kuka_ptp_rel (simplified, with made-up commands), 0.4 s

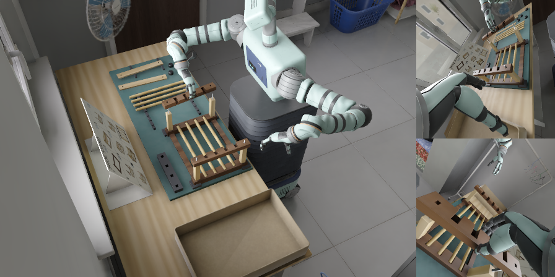R joints 76 42 -37 108 119 -93 16, 453 -4 231, 1 9 -100, 5 99 9, 29, tips 9 20 106, 19 61 107, 4 62 108. L joints 123 144 -94 118 154 -95 -10, 299 465 280, 0 0 -100, -76 64 0, 81, tips 13 10 103, 18 -89 104, 3 -90 105. Torso joints 187. Base. Camera 962 1222 1489, -28 -58 -76, -90 43 1

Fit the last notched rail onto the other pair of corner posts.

R: PTP_REL {A1 -0.50, A2 -1.14, A3 0.12, A4 0.06, A5 -1.05, A6 -0.44, A7 0.56}
R: GRIP(14.0)
L: PTP_REL {A1 0.02, A2 0.02, A3 -0.15, A4 -0.11, A5 -0.01, A6 0.01, A7 -0.16}
